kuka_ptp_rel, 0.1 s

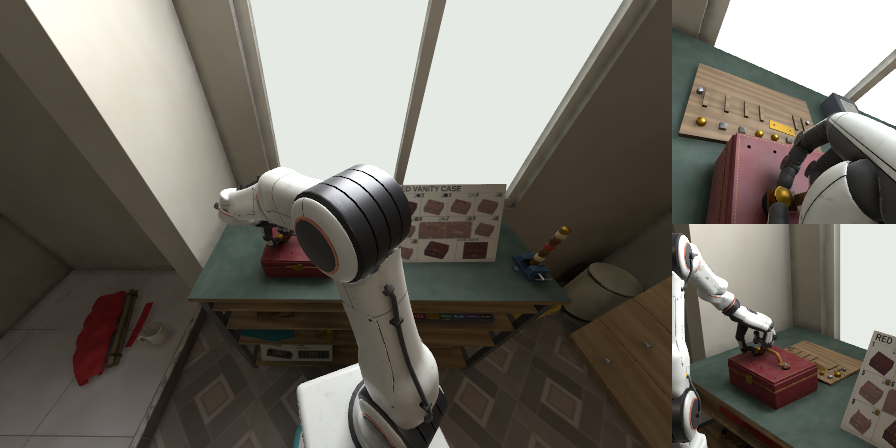R joints -27 17 105 -63 64 82, 625 149 109, 1 0 -100, 69 -72 1, 6, tips 27 46 154, 31 83 157, 9 64 89, -15 61 80, -31 59 72. Torso joints 496. Base. Camera 20 132 709, 70 -22 -67, -30 -95 0

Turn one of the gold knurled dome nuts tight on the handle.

GRIP(0.0)
